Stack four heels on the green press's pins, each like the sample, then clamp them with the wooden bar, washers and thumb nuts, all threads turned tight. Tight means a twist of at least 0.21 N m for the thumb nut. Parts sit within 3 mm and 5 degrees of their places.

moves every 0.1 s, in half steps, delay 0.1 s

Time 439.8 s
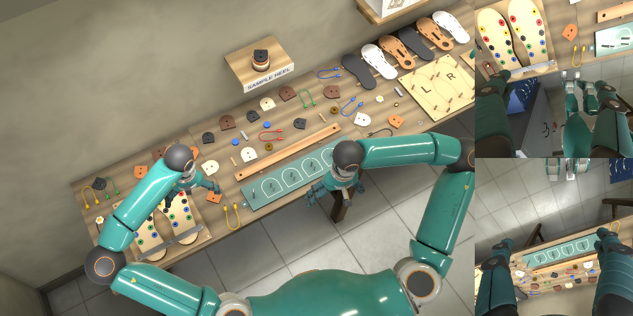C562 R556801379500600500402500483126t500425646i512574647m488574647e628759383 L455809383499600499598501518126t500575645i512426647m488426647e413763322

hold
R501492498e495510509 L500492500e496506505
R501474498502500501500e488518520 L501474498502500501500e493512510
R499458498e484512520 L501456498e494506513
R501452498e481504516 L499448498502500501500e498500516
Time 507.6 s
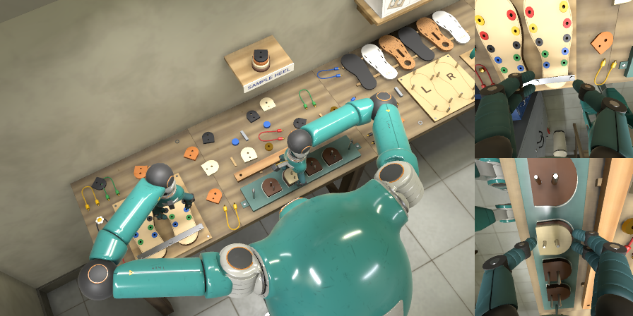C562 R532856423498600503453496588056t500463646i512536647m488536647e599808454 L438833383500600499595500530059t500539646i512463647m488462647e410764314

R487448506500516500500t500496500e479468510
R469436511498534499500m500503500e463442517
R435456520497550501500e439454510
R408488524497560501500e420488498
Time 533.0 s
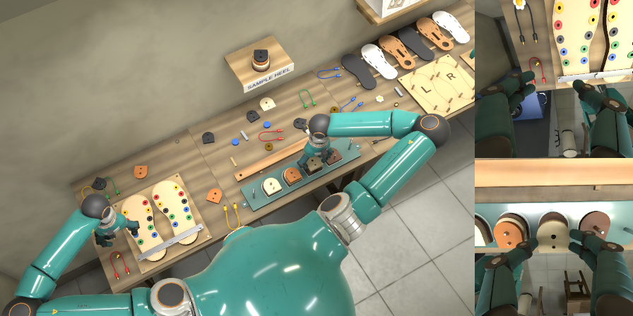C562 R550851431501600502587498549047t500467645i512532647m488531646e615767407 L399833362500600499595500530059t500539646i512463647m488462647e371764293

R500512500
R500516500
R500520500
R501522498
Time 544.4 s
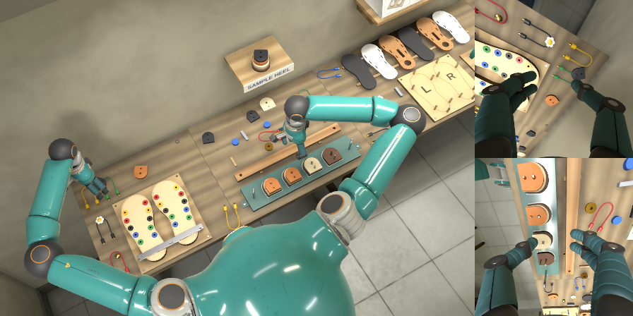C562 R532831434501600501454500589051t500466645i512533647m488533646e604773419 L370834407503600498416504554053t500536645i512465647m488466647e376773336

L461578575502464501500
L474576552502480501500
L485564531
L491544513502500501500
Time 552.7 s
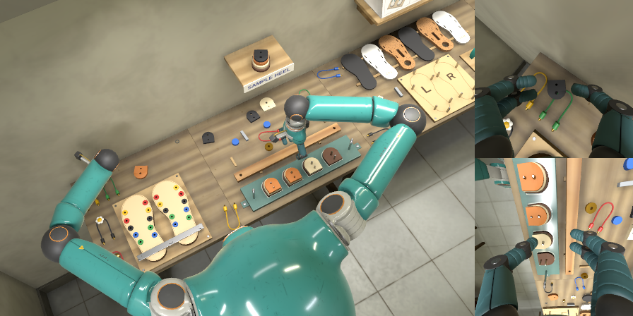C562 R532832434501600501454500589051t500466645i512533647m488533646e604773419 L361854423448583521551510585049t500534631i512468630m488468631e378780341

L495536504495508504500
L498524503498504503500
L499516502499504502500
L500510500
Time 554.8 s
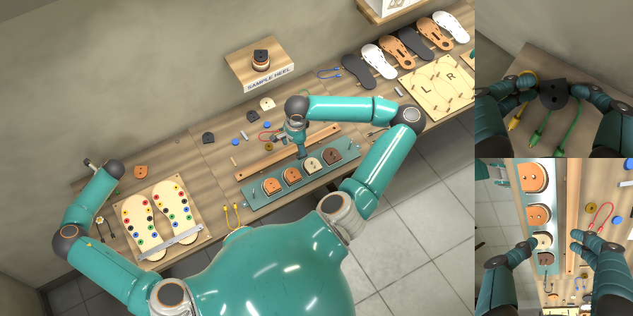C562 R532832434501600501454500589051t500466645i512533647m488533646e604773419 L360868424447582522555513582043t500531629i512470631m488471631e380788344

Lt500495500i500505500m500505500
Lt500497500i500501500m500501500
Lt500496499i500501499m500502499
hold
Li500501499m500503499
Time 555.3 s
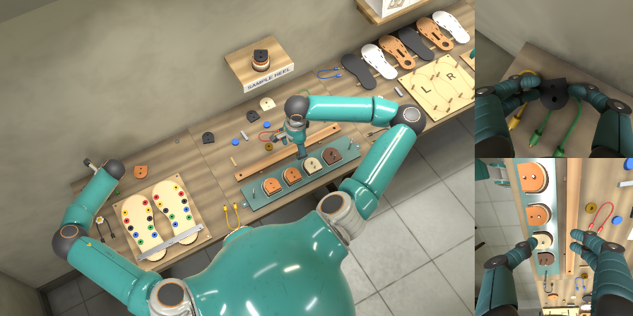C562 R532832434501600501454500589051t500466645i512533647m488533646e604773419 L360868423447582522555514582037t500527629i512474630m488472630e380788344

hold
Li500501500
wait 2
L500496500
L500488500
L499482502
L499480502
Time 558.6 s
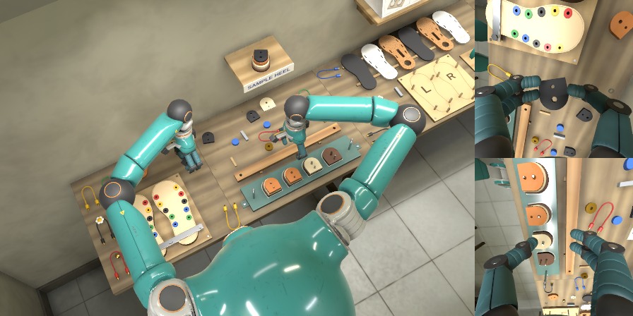C562 R532832434501600501454500589051t500466645i512533647m488533646e604773419 L451838423499597475432518571036t500527629i512475630m488473630e414782375

L611514483479454491500
L611516483478454493500m500504499
L609518482476454496500t500497499
L610518478474454500500
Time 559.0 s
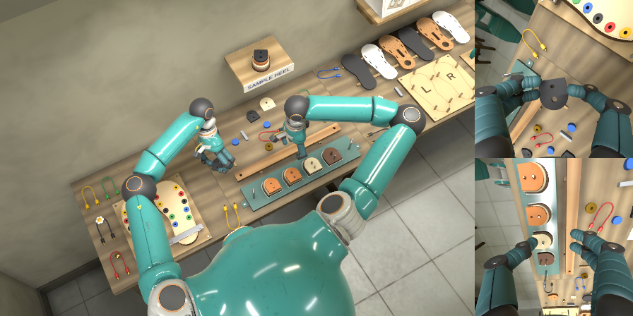C562 R532832434501600501454500589051t500466645i512533647m488533646e604773419 L476841419515591462414531540036t500527629i512476630m488473630e427787380

L608520477475456503500
L606522476475456505500
L603526474476454511500
L597528472479454515500
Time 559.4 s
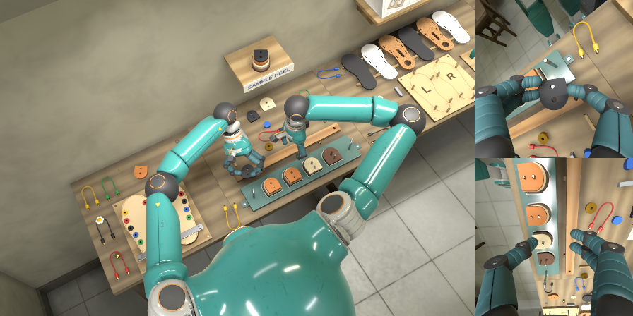C562 R532832434501600501454500589051t500466645i512533647m488533646e604773419 L500845413527583452405532503036t500527629i512476630m488473630e441793382

L575526477482462517500
L549522484487470516500
L526516493492478512500
L509510497496486507500t500498499i500499500m500503499
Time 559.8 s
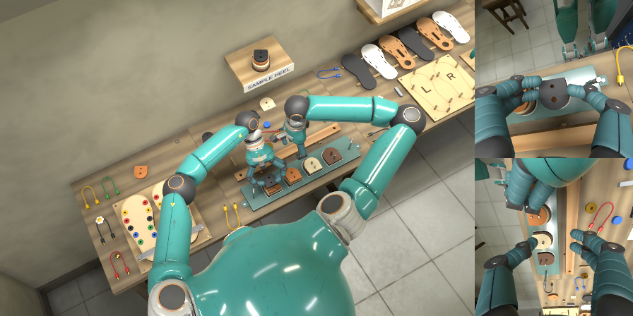C562 R532832434501600501454500589051t500466645i512533647m488533646e604773419 L514850409530581449405519474036t500527629i512476630m488473630e449796382

L503504499
hold
hold
hold
hold
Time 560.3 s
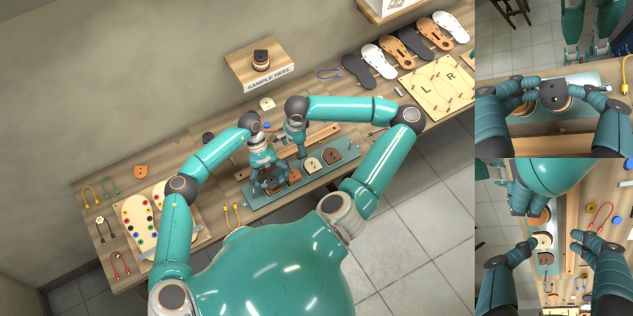C562 R532832434501600501454500589051t500466645i512533647m488533646e604773419 L515851408530581450406516470036t500527629i512475630m488473630e449796382

L499508502
L498516503499502502500
L499516502
L500512500
L500508500
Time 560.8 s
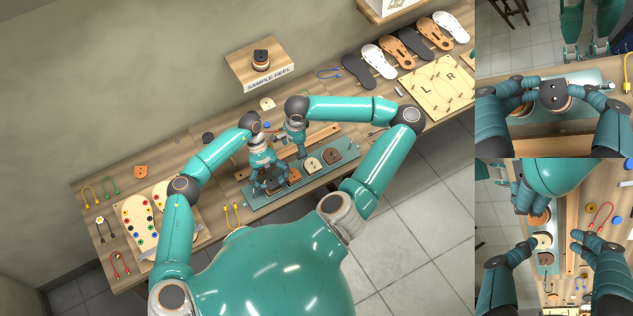C562 R532832434501600501454500589051t500466645i512533647m488533646e604773419 L515854409529581449406516471036t500527629i512475630m488473630e450797381

L500506500
L500506500
L500508500
L500508500
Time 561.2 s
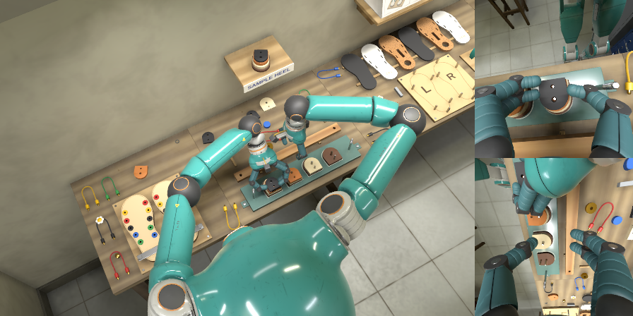C562 R532832434501600501454500589051t500466645i512533647m488533646e604773419 L515855409529581449406516471036t500527629i512475630m488473630e451798381

L500506500m500502500
L500504500t500499500m500501500
Lt500501500i500499500m500499500
Lt500503500i500498500m500498500
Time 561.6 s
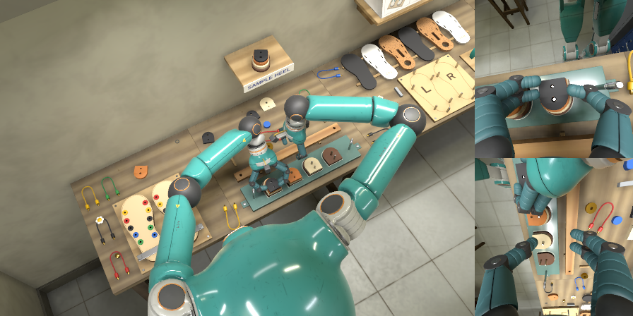C562 R532832434501600501454500589051t500466645i512533647m488533646e604773419 L515856409529581449406516471036t500527629i512475630m488472631e451798381

Lt500504500i500496500m500497499
hold
Lt500503500i500497500m500498500
L500498500m500500501
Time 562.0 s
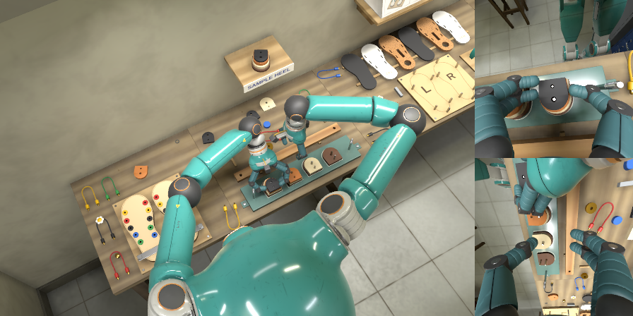C562 R532832434501600501454500589051t500466645i512533647m488533646e604773419 L515857409529581449406516471043t500531629i512471630m488469630e451798381

L500484500
L500464500i500499501
L500446500
L500438500
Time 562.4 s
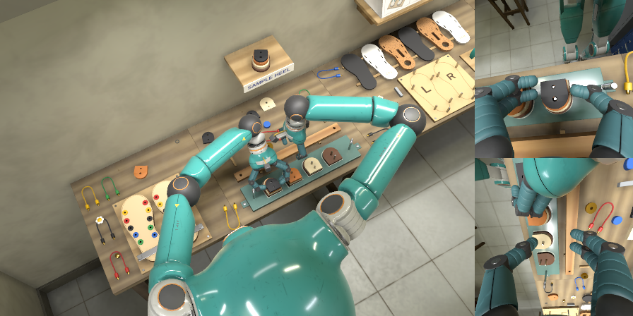C562 R532832434501600501454500589051t500466645i512533647m488533646e604773419 L515851409529581449406516471045t500532629i512470630m488469631e449795382

L500442500
L500452500
L500466500
L500480500
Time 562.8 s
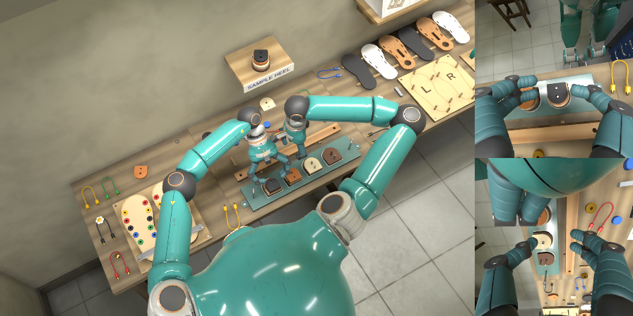C562 R532832434501600501454500589051t500466645i512533647m488533646e604773419 L515840409529581449406516470045t500532629i512470631m488469631e448789382

L500492500500500500500
hold
hold
L500500500
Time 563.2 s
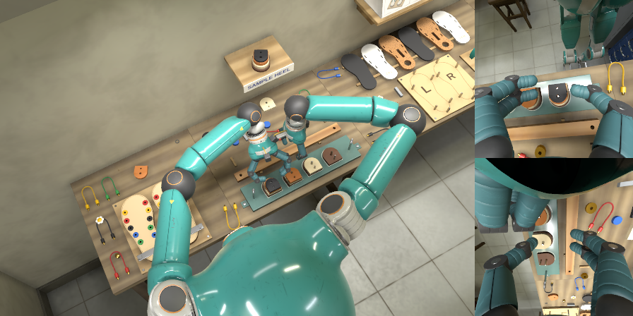C562 R532832434501600501454500589051t500466645i512533647m488533646e604773419 L515838409529581449406516470045t500532629i512470631m488469631e448788383

Lt500505506i500495505m500495505
Lt500518515i500481514m500481514
Lt500532517i500466516m500466516
Lt500537510i500463510m500464510
hold
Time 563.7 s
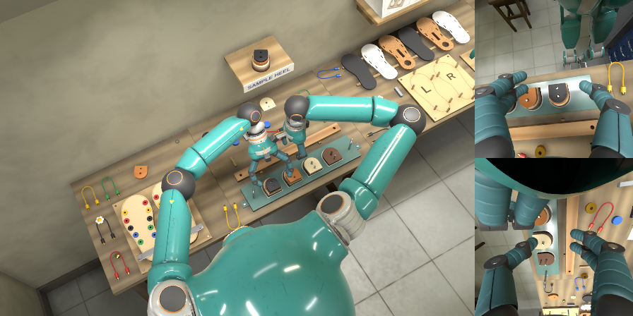C562 R532832434501600501454500589051t500466645i512533647m488533646e604773419 L515838409529581449406516470107t500562647i512438647m488438648e448788383

Lm500488499
Lt500504499
hold
L499500502t500496500i500505500m500504500
L493496507504502500500t500488500i500512500m500512500
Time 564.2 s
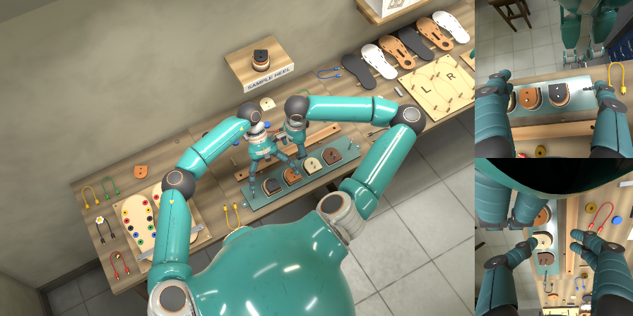C562 R532832434501600501454500589051t500466645i512533647m488533646e604773419 L515838409529581449406516470126t500574646i512427647m488427647e448788383

L484494518511502502500i500512500m500512500
L462500540522504510500t500490500i500511500m500511500
L441508562531506515500t500493500i500511500m500511500
L427512572537506517500t500494500i500511500m500511500
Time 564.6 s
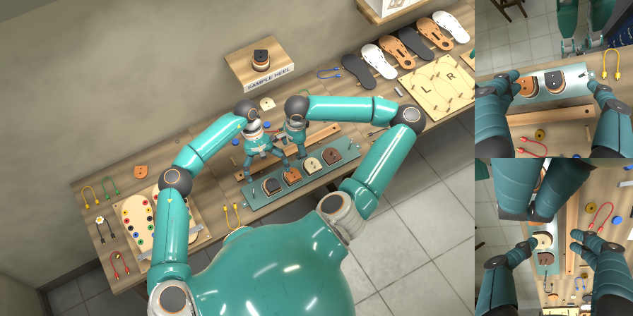C562 R532832434501600501454500589051t500466645i512533647m488533646e604773419 L507838418522589461404514476102t500561646i512442647m488441647e446784383

L416514574539506518500t500495500i500511500m500511500
L409516570537508517500t500494499i500511500m500511500
L404518567534508517500t500493499i500512500m500511500
L399520561531506515500t500492500i500511500m500511500
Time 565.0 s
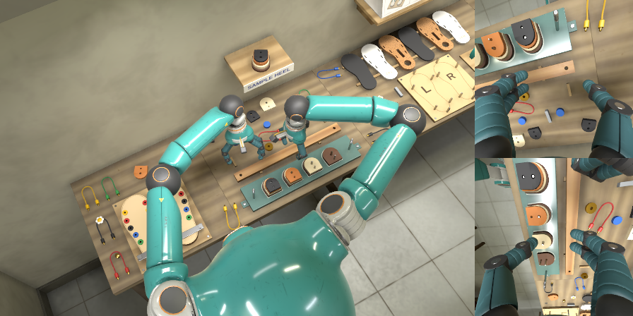C562 R532832434501600501454500589051t500466645i512533647m488533646e604773419 L487842434509599487401507484081t500553646i512456647m488455647e437780382

L392518556523506512500t500491500i500505500m500505500
L388518549516508508500t500491500i500504500m500505500
L382518543509508504500t500491500
L380518532503508502500t500502500m500502500
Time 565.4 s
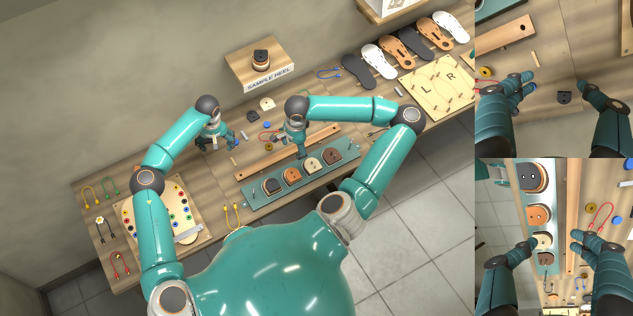C562 R532832434501600501454500589051t500466645i512533647m488533646e604773419 L462846445503600499400503491064t500543646i512462647m488462647e426781379

L378516523502508501500t500498499i500505499m500505499
L376514511502510501500t500499500i500501500m500501500
L375512498502510501500t500494500i500502500m500503500
L375510484500508500500t500497500i500498500m500499500
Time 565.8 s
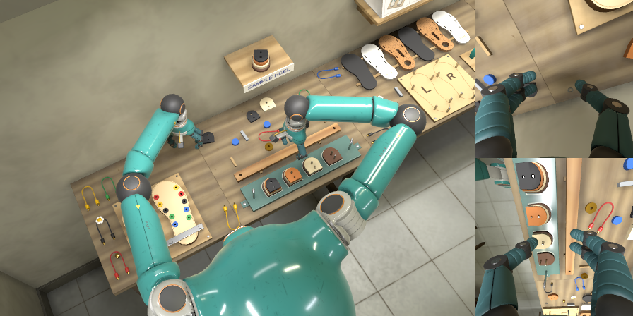C562 R532832434501600501454500589051t500466645i512533647m488533646e604773419 L435850448502600500400502498060t500541646i512464647m488464647e416783376

L378508471500506500500t500498500i500501500m500501500
L384508458500506500500t500499500i500499500m500498500
L391510451502508501500t500499500i500499500m500499500
L414510452
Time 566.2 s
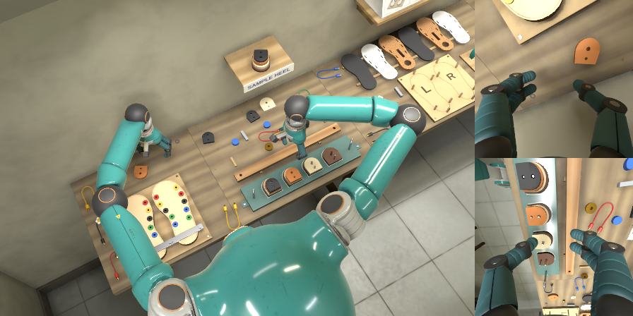C562 R532832434501600501454500589051t500466645i512533647m488533646e604773419 L409852440502600500400502503058t500539646i512464647m488464647e399784366

L441510459
L469512475
L488510490
L498506496
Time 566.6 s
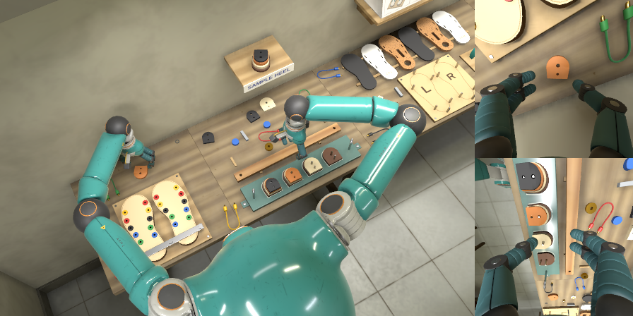C562 R532832434501600501454500589051t500466645i512533647m488533646e604773419 L400854434502600501400502504058t500539646i512463646m488463647e392784360

hold
hold
L500500500
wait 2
L497510498
L494522498
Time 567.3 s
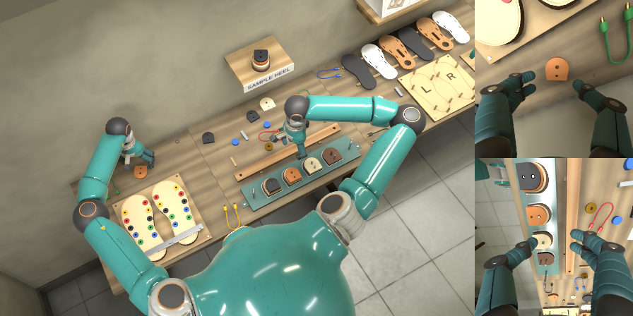C562 R532832434501600501454500589051t500466645i512533647m488533646e604773419 L400854433502600500400502504058t500539646i512463646m488463647e392785359

L492532497497500501500
L496536500
L498534499
L498528499
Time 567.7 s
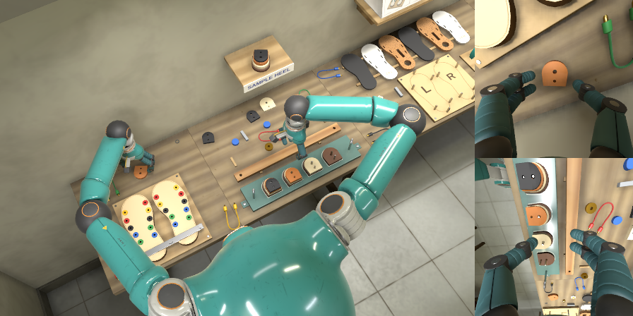C562 R532832434501600501454500589051t500466645i512533647m488533646e604773419 L399861433502600499400502504058t500539646i512463646m488463647e393789360

L500520500
L500514500t500496500i500504500m500504500
L500508500t500495500i500505500m500505500
Lt500495500m500505500
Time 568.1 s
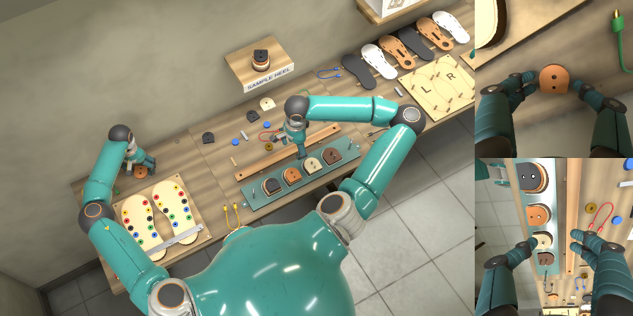C562 R532832434501600501454500589051t500466645i512533647m488533646e604773419 L399865433502600499400502504055t500537646i512465647m488465647e394790360

Lt500495500i500505500m500505500
Lt500495500i500505500m500505500
Lt500495500i500505500m500505500
Lt500495500i500505500m500505500
